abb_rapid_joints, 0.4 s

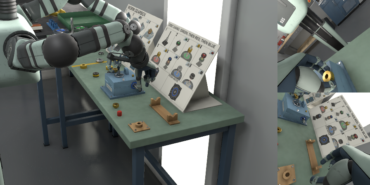R joints 162 71 27 117 50 -15 -79, 449 -312 172, 0 0 -100, 82 58 0, 20, tips 13 16 105, 13 62 105, 5 37 62, -9 34 55. L joints 117 0 19 67 -12 -84 -138, 487 84 90, 0 0 -100, 96 29 0, 22, tips 14 -22 105, 20 -57 105, 5 -56 106, -9 -36 47. Torso joints 754. Base. Camera -52 -1400 695, 37 83 -42, 92 -40 1
T_ROB_R: MoveAbsJ [161.6,71.4,27.2,117.4,50.3,-15.1,-78.6], vmax, fine, tool0;
T_ROB_R: g_MoveTo 20.5;
T_ROB_R: Set_thumb [12.5,16.3,104.6];
T_ROB_R: Set_index [12.9,62.1,105.3];
T_ROB_R: Set_middle [5.4,36.8,62.0];
T_ROB_R: Set_ring [-8.6,34.1,55.1];
T_ROB_L: MoveAbsJ [117.1,-0.4,19.2,66.7,-11.5,-84.0,-137.8], vmax, fine, tool0;
T_ROB_L: g_MoveTo 22.3;
T_ROB_L: Set_thumb [14.0,-21.7,104.8];
T_ROB_L: Set_index [20.4,-57.0,105.4];
T_ROB_L: Set_middle [4.8,-56.4,105.8];
T_ROB_L: Set_ring [-9.0,-35.6,46.6];
Set_torso [753.9];
Set_base [0.0,0.0,0.0];

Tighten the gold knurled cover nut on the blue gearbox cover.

T_ROB_R: MoveAbsJ [161.8,71.6,27.2,117.4,50.4,-15.1,-78.7], vmax, fine, tool0;
T_ROB_R: g_MoveTo 20.4;
T_ROB_R: Set_thumb [12.5,15.9,104.6];
T_ROB_R: Set_index [12.8,62.5,105.3];
T_ROB_R: Set_middle [5.4,36.8,62.1];
T_ROB_R: Set_ring [-8.6,34.0,54.3];
T_ROB_L: MoveAbsJ [120.6,14.7,28.6,81.7,-1.7,-61.8,-115.5], vmax, fine, tool0;
T_ROB_L: g_MoveTo 30.3;
T_ROB_L: Set_thumb [14.0,-17.9,104.8];
T_ROB_L: Set_index [20.4,-59.7,105.3];
T_ROB_L: Set_middle [4.8,-60.4,105.8];
T_ROB_L: Set_ring [-9.0,-34.6,48.6];
Set_base [-0.1,0.0,0.0];
